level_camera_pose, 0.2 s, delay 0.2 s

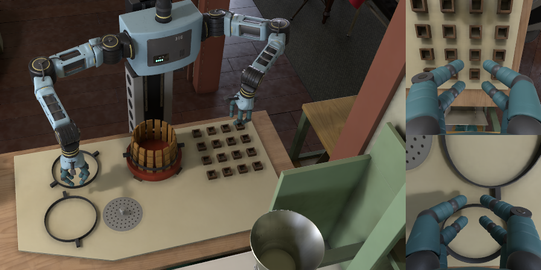R -363 1500 1044, 4 99 -14, -97 1 -25, 17, tips 18 -17 131, 19 17 131, -19 17 131, -19 -17 131. L 243 1420 1318, -14 99 -5, -28 0 96, 26, tips 19 21 131, 19 -21 131, -19 -20 131, -19 21 131. Base. Camera 2455, 5 76 65, 100 -7 0
R409875511504599486403501475017t500500500i500500500m500500500r500500500 L561855579486599495472500596026t500500500i500500500m500500500r500500500 B500500500

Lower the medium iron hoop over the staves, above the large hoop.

R401876503499600491400500509017i500499500 L572851583492600498472500596025t500499500
